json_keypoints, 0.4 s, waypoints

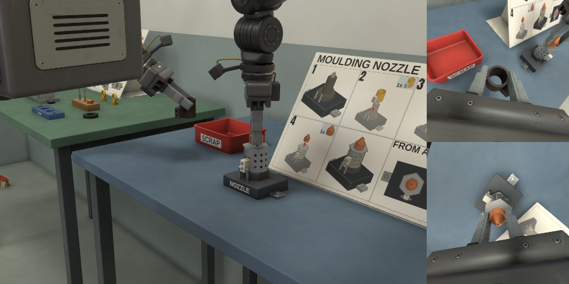R 525 -58 115, 0 0 -100, 76 65 0, 28. L 568 178 149, 45 -65 -62, -82 -57 0, 38. Base. Camera -269 -645 395, 72 64 -28, 66 -75 -1
{"right": {"points": [525.1, -58.9, 235.3, 506.9, -74.2, 115.3, 543.6, -42.7, 115.4]}, "left": {"points": [514.3, 255.2, 222.7, 544.4, 161.1, 148.6, 592.0, 194.2, 148.6]}, "base": [0.0, 0.0, 0.000]}

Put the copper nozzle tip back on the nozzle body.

{"right": {"points": [525.7, -59.1, 234.1, 516.4, -56.2, 114.0, 535.9, -61.7, 114.1]}, "left": {"points": [514.6, 255.3, 222.7, 560.3, 172.1, 148.6, 576.7, 183.5, 148.6]}, "base": [0.1, 0.0, 0.000]}
